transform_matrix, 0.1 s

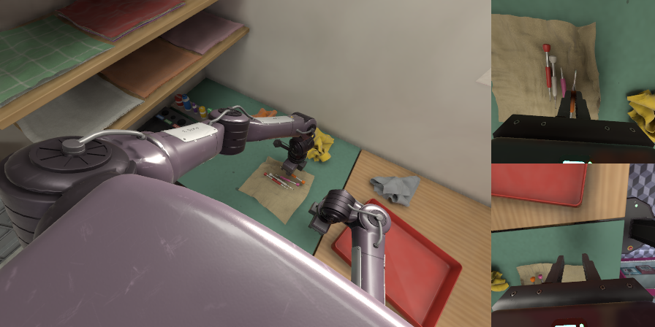R 398 -62 112, 9 0 -100, -100 0 -9, 34. L 553 113 46, 0 1 -100, 100 -9 0, 9. Base. Head 35 59. Camera 112 39 809, 41 29 -86, 57 -82 0
right matrix: 0.002 -0.996 0.088 0.398 -1.000 -0.002 0.000 -0.062 0.000 -0.088 -0.996 0.112; gripper: 0.034
left matrix: 0.087 0.996 0.001 0.553 0.996 -0.087 0.005 0.113 0.005 0.000 -1.000 0.046; gripper: 0.009
base: 0.000 0.000 0.000
head: 0.608 1.037

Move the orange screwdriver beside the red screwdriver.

right matrix: 0.002 -0.996 0.088 0.398 -1.000 -0.002 -0.001 -0.062 0.001 -0.088 -0.996 0.112
left matrix: 0.087 0.996 -0.001 0.549 0.996 -0.087 0.003 0.113 0.003 -0.001 -1.000 0.052; gripper: 0.008
